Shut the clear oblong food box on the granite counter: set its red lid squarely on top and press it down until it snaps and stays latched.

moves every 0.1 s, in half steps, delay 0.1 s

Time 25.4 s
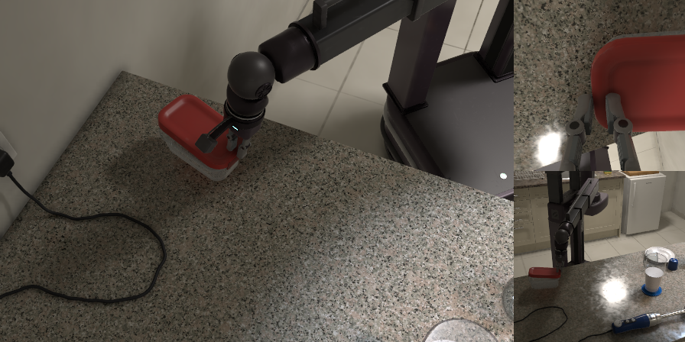C559 R476722396481598495424488564011e505674414

R495502502495500493500
R495502502493500490500
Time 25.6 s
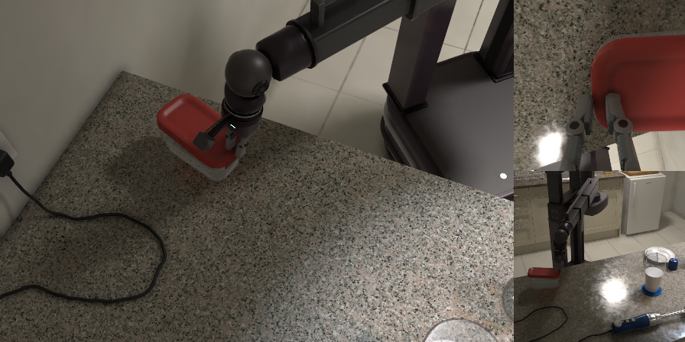C559 R476723396482598494424490564011e504675415

R495500502491500489500
R496498502491500491500
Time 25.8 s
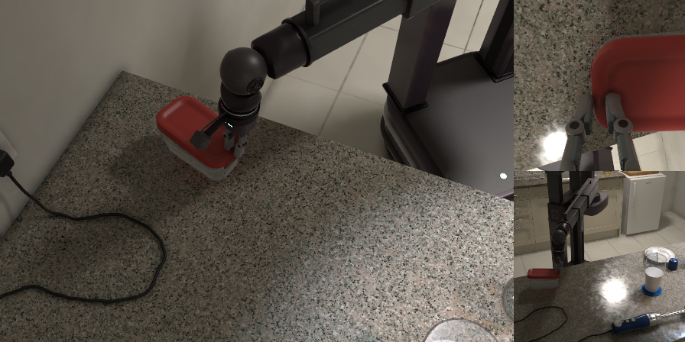C559 R475723397486599491423495564011e501675416

R495498498495500493500
R493500494
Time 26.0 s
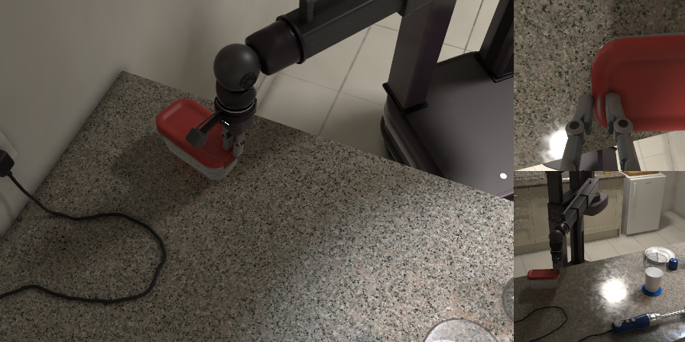C559 R475723397489599488423500564011e500674417

R495502493505500496500
R496502495508500494500
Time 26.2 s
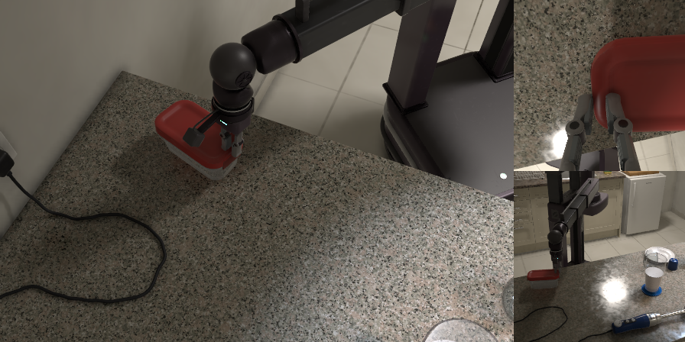C559 R474723396490599488423501564011e498675416

R495502493510500493500
R495502493511500491500
